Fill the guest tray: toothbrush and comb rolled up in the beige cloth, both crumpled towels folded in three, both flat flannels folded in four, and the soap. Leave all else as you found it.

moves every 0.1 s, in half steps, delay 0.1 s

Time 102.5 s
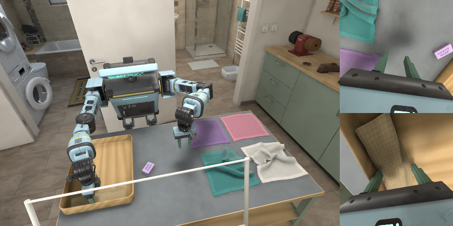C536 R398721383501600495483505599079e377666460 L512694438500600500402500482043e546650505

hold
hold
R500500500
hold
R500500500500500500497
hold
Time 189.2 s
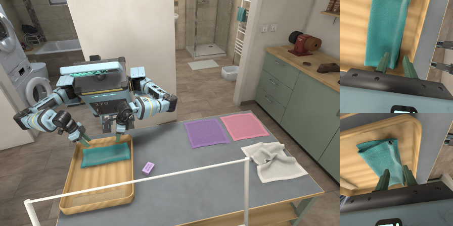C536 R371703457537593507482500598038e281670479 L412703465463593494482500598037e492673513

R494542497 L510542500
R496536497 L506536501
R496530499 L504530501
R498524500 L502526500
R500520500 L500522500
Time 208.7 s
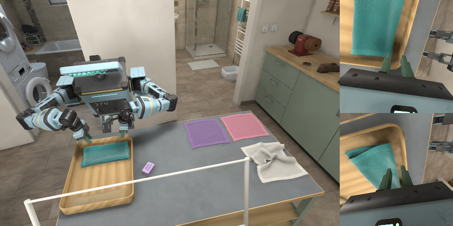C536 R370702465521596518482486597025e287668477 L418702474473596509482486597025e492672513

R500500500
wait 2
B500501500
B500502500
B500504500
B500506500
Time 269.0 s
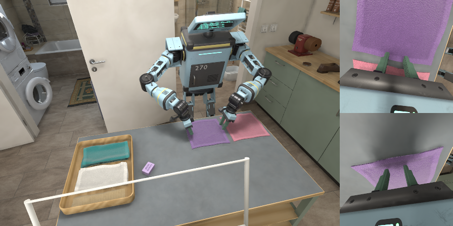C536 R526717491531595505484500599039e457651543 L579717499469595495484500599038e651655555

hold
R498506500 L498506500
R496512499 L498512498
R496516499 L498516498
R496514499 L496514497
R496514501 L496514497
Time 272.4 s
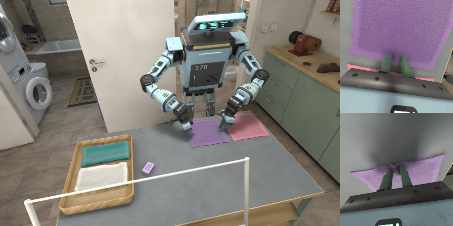C536 R525723491530595505484500599023e458654544 L577723499469595495484500599025e648658555

hold
L500508500502500498497
hold
R500506502502500500497 L500508498500500500497
R500508502
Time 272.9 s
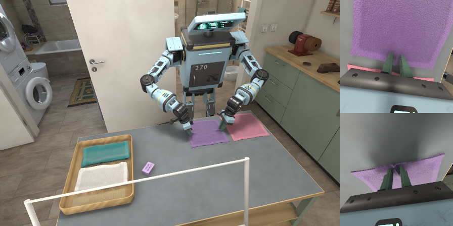C536 R525723491530595505484500599020e458654544 L577723499470595495484500599019e648658555

R500508500500500500497
hold
R500508500500500500497 L500508500500500500497
hold
L500510500500500500497
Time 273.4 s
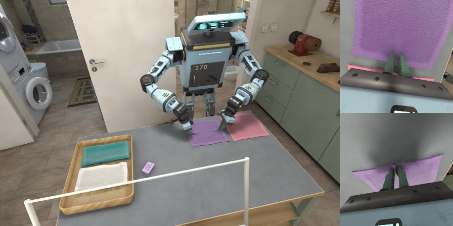C536 R525723491530595504484500599012e457654544 L577723499469595495484500599013e648658555

hold
R500508500502500500494 L500508500500498498494
R500508500502500500494 L500508498500498498494
L502508500502500500500
L502510500
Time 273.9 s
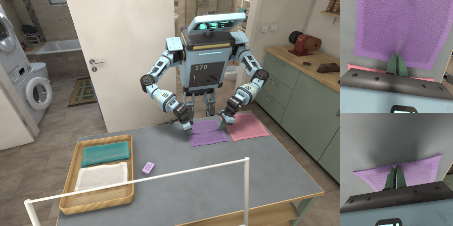C536 R525722491530595505484500599005e458654544 L577723499470595494484501599004e648658555

hold
L500510500500500498490
hold
L502508500
hold
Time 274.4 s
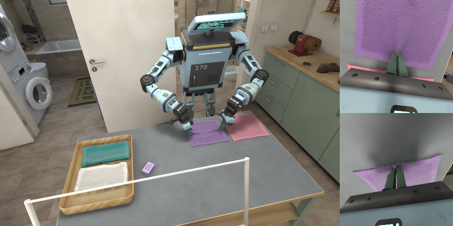C536 R525722491531595505484500599005e458654544 L577723499470595495484500599004e648658555

L500510500
hold
hold
hold
hold
L502508500
hold
L500510500
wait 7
L502508500
hold
L500510500
hold
hold
hold
hold
R500510502
hold
hold
R498508500
hold
hold
R500510502
L502508500
R498508500
L500510500
hold
hold
R500510502
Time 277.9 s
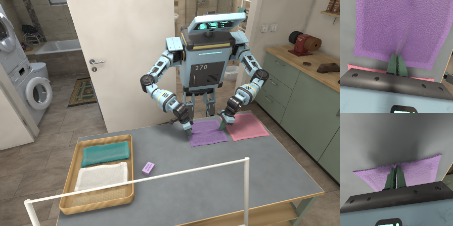C536 R525722491531595505484500599005e458654544 L577723499470595495484500599004e648658555

hold
hold
R498508500
hold
R500510502
hold
hold
R498508500
hold
R500510502
L502508500
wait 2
R498506502 L502504500
R498500500 L502500500
R496492499 L504490501
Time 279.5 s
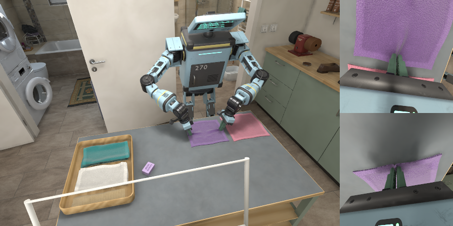C536 R525722491531595505484500599005e457654544 L577722499470595495484500599004e648658555

R496482499 L506480501
R496472499 L504472501
R498466500 L502468500
R498462498 L503462496
R501458494 L503458494502500500500
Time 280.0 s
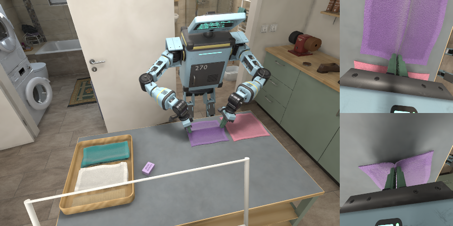C536 R524716491530595505484500599005e456651544 L578715499470595495484500599004e650656554

R501454492 L503454494
R499452492 L503452492
R500454490 L502456490
R502458488 L502458488
R503462484 L505462485
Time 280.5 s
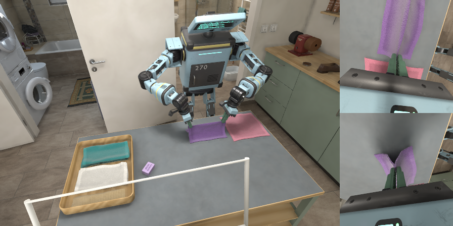C536 R525703489531595505484500599005e456646543 L578703497469595496484500599004e651650553

R503464480 L505464481e495474491
R503468478 L504468476
R503472478 L504472476
R503478480 L505478481
R502488486 L504486486
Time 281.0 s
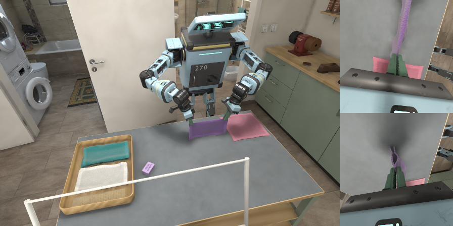C536 R526693483531595505484500599005e459643540 L579693491469595496484499599004e648644550

R501496494
L500498498
R500500500
hold
hold
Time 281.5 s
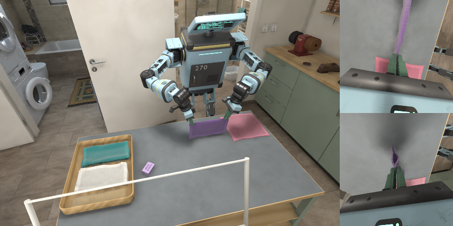C536 R526692482531595505484500599005e460642539 L579692490469595496484499599004e647643550

hold
hold
hold
hold
hold
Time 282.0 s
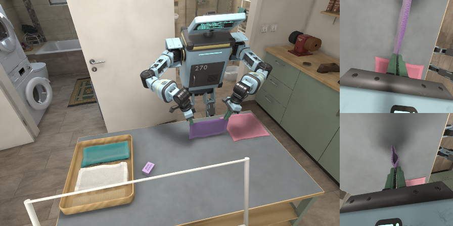C536 R526692482531595505484500599005e460642539 L579692490469595496484499599004e647643550

hold
hold
hold
hold
hold
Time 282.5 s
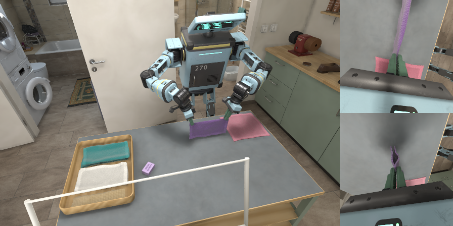C536 R526692482531595505484500599005e460642539 L579692490469595496484499599004e647643550

hold
R498506498494500499500 L500506500494500499500
R500510498488500498500 L500512498486500498500
R500516500480500497500 L500516500478500497500
R502518502474500496500 L500518502474500496500
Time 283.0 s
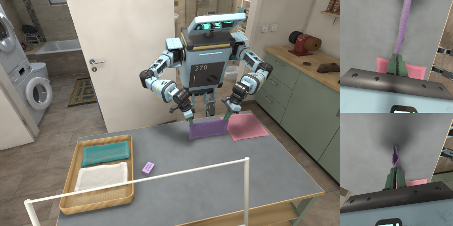C536 R526694482532595499484506599005e459643540 L579694490471595489484506599004e649644550

R499520508474500496500 L499518506474500496500
R498516514476500496500 L498516514476500496500
R496512522478500496500 L494512523480500499500
R495510530482500497500 L495512530482500499500
R495512534484500497500 L495510534482500497500e521502509
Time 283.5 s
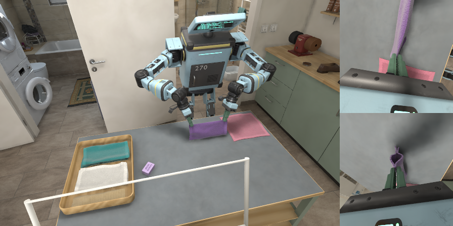C536 R526698486534591478485528595005e449645547 L579698493473591469485528595003e656646554

R495514534484500497500 L492514535482500497500e517502509
R493518533484500497500 L493516533484500497500
R492522535486498498500 L495522534486500498500
R494526536486498498500 L495526534486500498500
R495528534486500496500 L495528534486500498500
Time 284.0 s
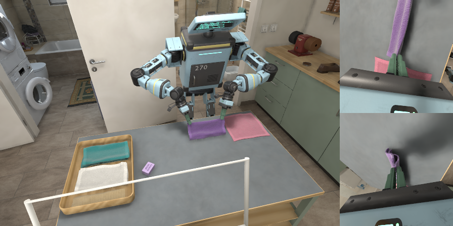C536 R524703495536587466485542589005e441647556 L577703503476586456485542590003e661649556

R493528531486500496500e479504527 L493530531486500498500
R493530531486500498500 L493530531486500498500
R495532530486500498500 L495532532486500498500
R496534528488500498500 L496532528486500498500
R494534527488500498500 L494534525486500498500
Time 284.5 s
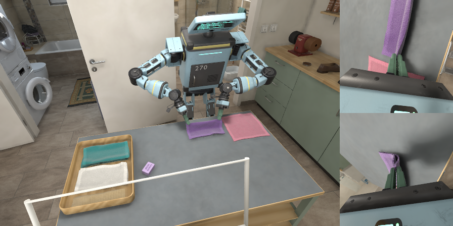C536 R522711503539580455486554583005e436649563 L575711511477580445486553584003e662656559

R496530526488500498500 L494530523488500498500
R496526522490500498500 L496526522490500498500
R497522518494500499500 L497520518492500499500
R498516514496500499500 L498516512
R499510508 L499510508496500499500
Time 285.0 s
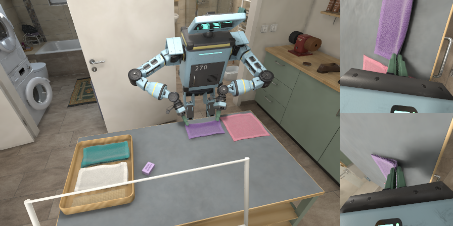C536 R521719509539576448487561579005e434653569 L574719517478576438487561579003e661664562

L499504504
R500502502 L500502502e497494495
Le497492495
hold
R500500500500500500506 L500500500500500500510
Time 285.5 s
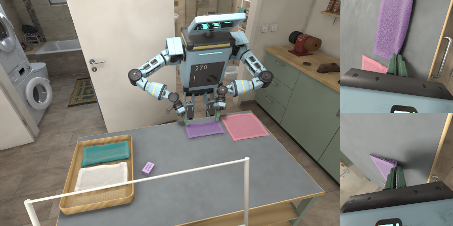C536 R521720510539575448487561578005e433654569 L574719517479575437487562578003e661664562

R500500500 L500500500500500500507
hold
hold
R500500500500500500511 L500500500500500500511
L500500502
